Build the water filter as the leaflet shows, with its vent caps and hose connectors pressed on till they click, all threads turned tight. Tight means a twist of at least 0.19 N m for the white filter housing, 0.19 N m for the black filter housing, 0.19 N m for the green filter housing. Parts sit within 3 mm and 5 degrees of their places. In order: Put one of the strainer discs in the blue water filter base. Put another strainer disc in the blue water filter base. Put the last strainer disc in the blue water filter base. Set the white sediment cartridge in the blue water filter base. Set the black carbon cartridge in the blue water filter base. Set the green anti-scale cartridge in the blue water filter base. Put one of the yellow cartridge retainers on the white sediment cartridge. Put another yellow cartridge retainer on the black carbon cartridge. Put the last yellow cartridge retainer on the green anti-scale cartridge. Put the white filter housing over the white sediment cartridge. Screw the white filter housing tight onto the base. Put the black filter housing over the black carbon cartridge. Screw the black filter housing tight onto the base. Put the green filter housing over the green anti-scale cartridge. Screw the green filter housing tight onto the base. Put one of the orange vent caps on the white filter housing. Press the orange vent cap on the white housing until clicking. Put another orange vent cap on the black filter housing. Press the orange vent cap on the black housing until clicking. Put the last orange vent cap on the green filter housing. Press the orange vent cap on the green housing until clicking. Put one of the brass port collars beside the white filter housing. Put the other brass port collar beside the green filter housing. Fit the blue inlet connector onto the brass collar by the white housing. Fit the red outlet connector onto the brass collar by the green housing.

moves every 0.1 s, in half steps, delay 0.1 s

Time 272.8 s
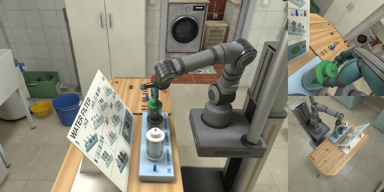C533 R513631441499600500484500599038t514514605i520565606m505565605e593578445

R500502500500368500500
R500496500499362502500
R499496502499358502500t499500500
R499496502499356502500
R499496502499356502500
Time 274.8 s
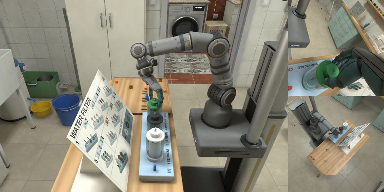C533 R512631441499600500560501420040t513513605i520565606m505566605e572577461

hold
hold
R499498502500498500500
hold
hold
Rt500501500i500498500m500499500
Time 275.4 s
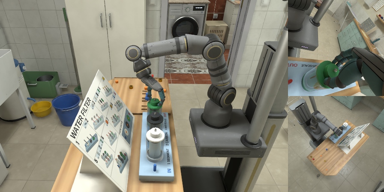C533 R513631441500600500574500433040t513513605i520565606m505566605e568579460

R500500500500506500500t500505500i500494500m500495500
R500500500500520500500
R500500500500542500500t500505500i500494500m500495500
R499500502500570500500t499500500i500499500m500495500
R499500502500596500500t500502500i500498500m500499500
R499500502500622500500t502510498i499494499m500497499
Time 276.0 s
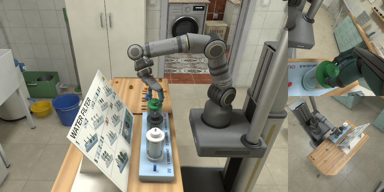C533 R513631441500600500562500422033t512515605i520560606m505561606e571578461

R499500502500640500500t503519495i499490497m500493497
R499500502500652500500t503524493i499488496m500490496
R499500502500654500500t503523494
R499498502500640500500i498487497m499489497
R499498502499622502500t504522494
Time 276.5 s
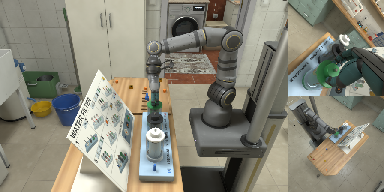C533 R513632441501600501480501402030t511517604i521559605m506560605e592574471

R499498502499608502500t505522494
R499498502499600502500
R499500502499596502500
R499500502500596500500
R499500502500594500500
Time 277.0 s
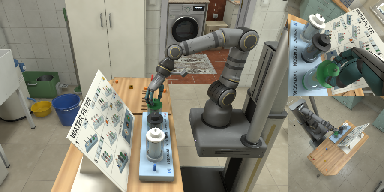C533 R512631441501600500419500442030t512517604i520560606m505560605e608576474

R499500502500596500500
R499500502502596501500
R499500502502596501500e513508429
R499498502503596499500
R501498503501596498500
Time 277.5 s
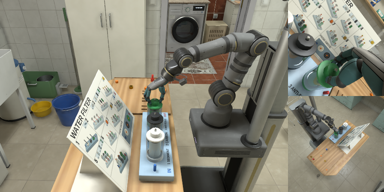C533 R512632441500600499400500500030t512517604i520560606m505560605e614577465

R501500503501596498500
R501500503500594500500t507522494
R500498504500580500500
R501500503500492500500t510522494m499487495
hold
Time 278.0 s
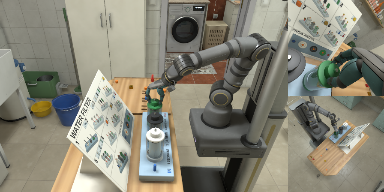C533 R512632441499600499417500556030t508518604i521559606m506562606e609577454

Rt512522494
hold
hold
hold
R500498500501504498500
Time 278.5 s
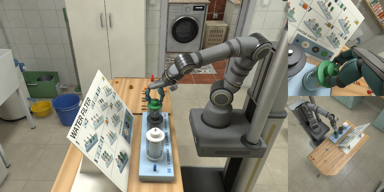C533 R512632441499600499410500543030t513517604i521560606m505560605e612578456

R500498500501508498500
R500498500501516498500
R500500500500520500500
R500500500500526500500
R500498500500530500500
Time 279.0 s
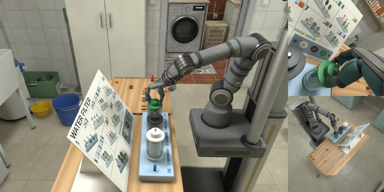C533 R512632441499600499413500550030t511517604i521559606m505561605e611577456

R499500502500498500500
hold
Rt512522494i497486496
hold
hold
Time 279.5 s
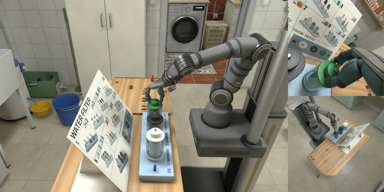C533 R512632441499600499413499550030t511517604i521559606m505561605e611577455

Rt509519495i498488497m500490497
R499498502500500500500t504508499i499495499m500496499
R499498502500498500500t500499500i500501500m500501500
R500496500t500499500i500501500
R500486500500498500500t500499500i500502500m500502500
R499472502t501498500i500502500m500502500
R495454506t501496500i500504500m500504500
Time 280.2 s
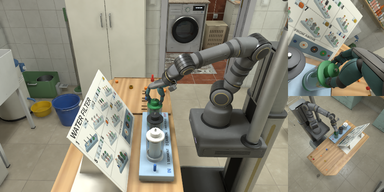C533 R512631441499600499412499548034t511515604i521562606m505563605e611577456

R487446514t502504500i499498499m500497500
R470454532t502510499i499493499m500495499
R449470554t503527493i498484496m500487496
R432492581t500501500i500499500m500498500
R422512603
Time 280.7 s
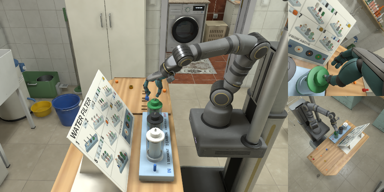C533 R509623444499600499412499548020t513525603i520556604m505559604e609577457

R424528624
R430540633
R442546641
R456552645
R469554646501500498500
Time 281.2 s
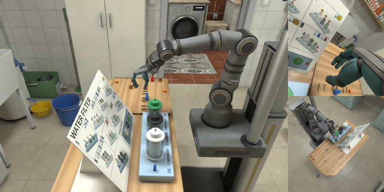C533 R496628466499600499412500548028t512519604i520559605m505560605e598574461

R481558647
R494560647
R506562646502502501500
R518564644
R528566640
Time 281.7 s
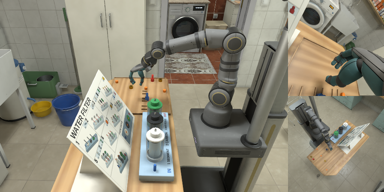C533 R492638493500600499412501548028t512519604i520560605m505560605e591574466

R538568638
R544570630
R546570616
R544566597
R534560570
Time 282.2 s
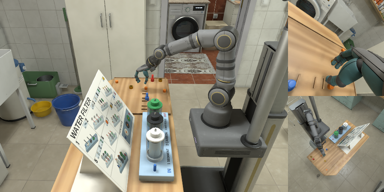C533 R499651519500600499413500549028t512519604i520560605m505560605e586574472

R523548546
R513532526501500498500
hold
hold
R500502500
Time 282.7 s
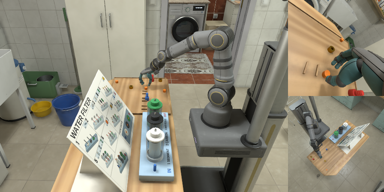C533 R504660528500600500413500549028t512519604i520560605m505560605e582575476

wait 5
R498500499
hold
hold
hold
R500506500
R500512500
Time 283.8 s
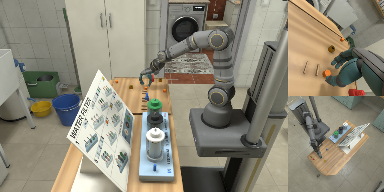C533 R504660528500600500413500549028t512519604i520560605m505560605e582575476

R500520500
R500524500
R500524500
R497522501t500503500i500498500m500497500
R497518501500498500500t500502500i500499500m500499500
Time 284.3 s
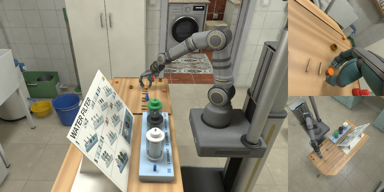C533 R504664528500600500413500549028t512519604i520559605m505560605e581575477

Rt501506499i499497499m500497499
R500506500t500504500i500496500m500496500
R500502500m500496500
R500502500500502500500t500502501i500497501m500496501
Rt500503500i500496500m500495500
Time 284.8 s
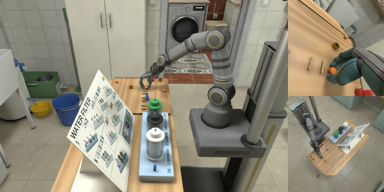C533 R504666528500600500412500548018t513524604i520555605m505555605e580576478

Rt500504500i500495500m500495500
R498498499t500505500i500494500m500495500
R500488500t500499500i500495500m500500499
R498476499t500503499i500499499m500498499
R492460490500498500500t501508497i499498498m500496498
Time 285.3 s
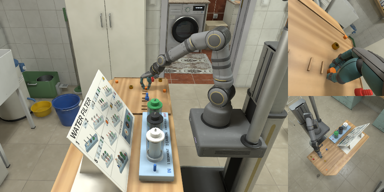C533 R504665528501600500413501549013t513524605i520550606m505551605e580576478

R483448475t501512497
R466438449500494500500t501509498
R453432424500492500500t500507498
R444432402500490500500i499496499
R441434388500488500500t500507498
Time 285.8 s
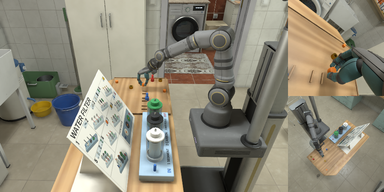C533 R499655520500600500411500546011t513527604i520551605m506551605e583575474

R444438378500486500500t500508498
R447442370500484500500t500509497m499495498
R454446365500482500500t501510497i499496499
R460448361500480500500i499495499
R467452360500480500500
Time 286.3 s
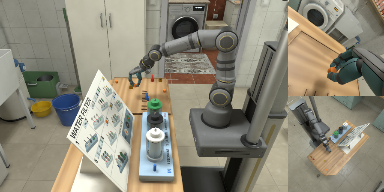C533 R489644497500600500407500537011t513527604i520551605m505551605e586574470

R473454358499478502500
R480456357499478502500
R487456355498476499500
R496458355498476499500
R503460354498474499500
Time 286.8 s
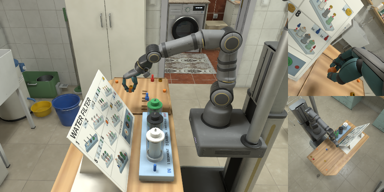C533 R484635469500600500403500524011t513527604i520551605m505551605e587574467

R512462354500476500500
R518462354500476500500
R526464356500476500500
R532466357498476499500
R541468358498478499500
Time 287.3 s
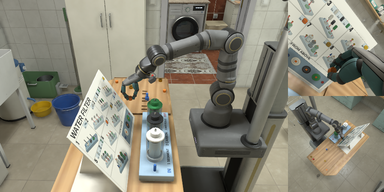C533 R487628442500600501400500508011t513527604i520551605m505551605e587574465

R549468360498480499500
R556470363500482500500t500510497
R563474366500482500500
R568478370500484500500
R572482377498486499500
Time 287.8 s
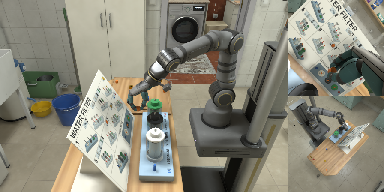C533 R496622415500600501400500495011t513527604i520551605m505551605e587574463

R570490389498490499500
R566498405498492499500
R551508431500494500500
R536514455
R522514477
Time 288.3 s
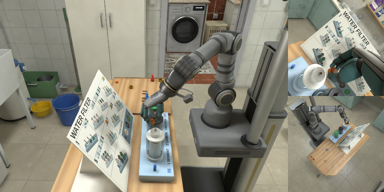C533 R509622395500600500401500489011t513527604i520551605m505551605e585575461

hold
R503504497
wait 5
R498498504
hold
hold
R498500504t499509497
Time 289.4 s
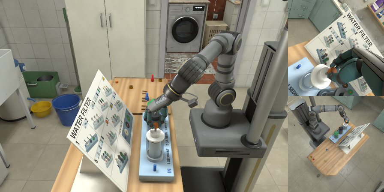C533 R511623393500600500401500488011t513527604i520551605m505551605e585575461

hold
hold
hold
R499502502498500499500
R499504502496500498500
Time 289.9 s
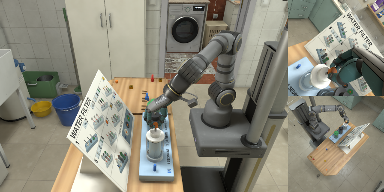C533 R511623393500600500401500488011t511527604i520550605m505551605e585575461

R499508502
R499510502t502509497
R499512502
R499512502
R499512502
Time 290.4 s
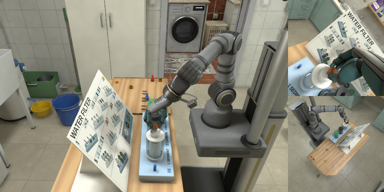C533 R511625393501600499401501488011t512527604i520550605m505551605e585575461

R499512502
R499510502
R499508502
hold
hold
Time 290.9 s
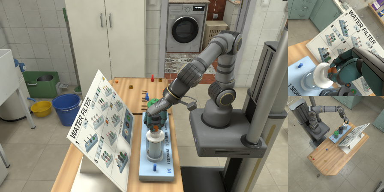C533 R511627393501600499401501488011t512527604i520550605m505551605e585575461

hold
hold
R499500502500498500500t500505499i500497499m500497499
R499500502500496500500t500499500i500499500m500499500
Ri500501500m500501500
R498496504500496500500t500499500i500502500m500502500
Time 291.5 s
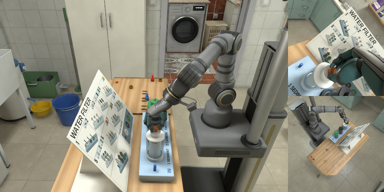C533 R511627393501600499401501488012t512526604i520550605m505551605e585575461

R499490502t500499500i500503500m500503500
R499482502t500498500i500503500m500503500
R499476502t500495500i500506500m500505500
R497476501502498501500t501497500
R488480503t501498500
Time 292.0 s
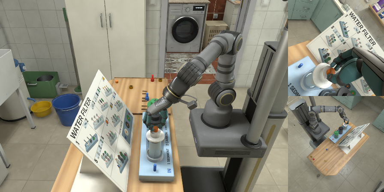C533 R511625393501600499401501486019t512523604i520554605m505555606e585574461

R477488503m501501500
R468496503
R464502501
R473506501
R484508501
